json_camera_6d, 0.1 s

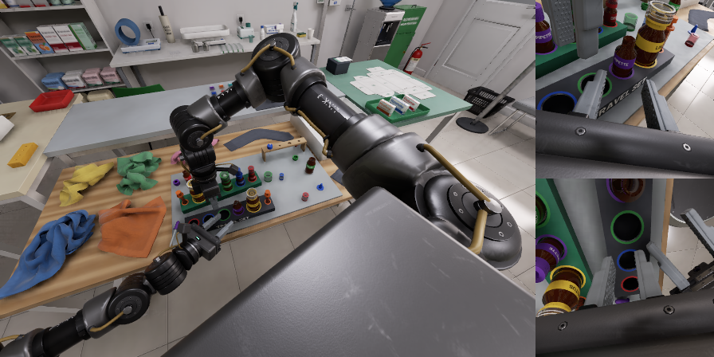R -185 83 614, 0 73 69, 47 61 -64, 24. L -149 144 601, 49 -43 75, 85 41 -32, 43. Base. Head -36 51. Camera 635, 0 -63 -78
{"right": {"position": [-0.185, 0.083, 0.614], "rotation": [0.885, -0.316, 0.341, 0.465, 0.608, -0.643], "gripper": 0.024}, "left": {"position": [-0.149, 0.144, 0.601], "rotation": [0.170, -0.802, -0.573, 0.852, 0.411, -0.323], "gripper": 0.043}, "base": [0.000, 0.000, 0.000], "head": [-0.627, 0.890]}

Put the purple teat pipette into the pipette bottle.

{"right": {"position": [-0.244, 0.097, 0.618], "rotation": [0.625, -0.457, 0.633, 0.781, 0.388, -0.490], "gripper": 0.024}, "left": {"position": [-0.149, 0.145, 0.601], "rotation": [0.170, -0.802, -0.573, 0.852, 0.411, -0.323], "gripper": 0.043}, "base": [0.000, 0.000, 0.000], "head": [-0.626, 0.890]}
